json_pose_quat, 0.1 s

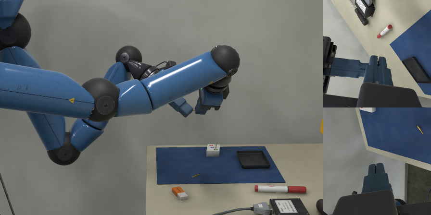R 590 260 207, -27 63 -73, 12 -73 -67, 0. L 551 256 203, 76 -31 -57, -26 67 -70, 1. Camera 656 -1156 626, -12 95 -28, 99 12 -1
{"right": {"position": [0.590, 0.260, 0.207], "rotation": [0.351, -0.924, -0.107, 0.105], "gripper": 0.000}, "left": {"position": [0.551, 0.256, 0.203], "rotation": [0.353, -0.278, 0.842, -0.300], "gripper": 0.001}}

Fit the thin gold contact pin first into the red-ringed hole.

{"right": {"rotation": [0.348, -0.925, -0.106, 0.106], "gripper": 0.016}, "left": {"rotation": [0.353, -0.277, 0.842, -0.300], "gripper": 0.000}}
